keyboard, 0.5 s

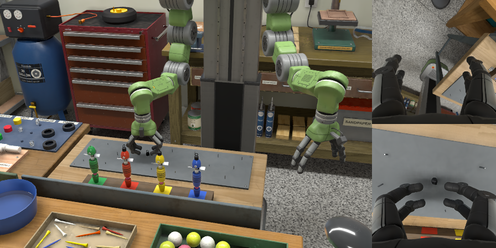R -176 847 1258, 0 100 0, 100 0 -8, 37, tips 18 -27 131, 18 26 131, -18 26 131, -18 -26 130. L 393 709 986, 1 100 0, -95 1 -31, 126, tips 18 74 147, 18 -74 147, -18 -74 147, -18 74 147. Base. Camera 871, -1 50 87, 100 2 0

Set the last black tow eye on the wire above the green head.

R> d1 f22 x12 thumb 0 8 0 index 0 -5 0 middle 0 -5 0 ring 0 6 1
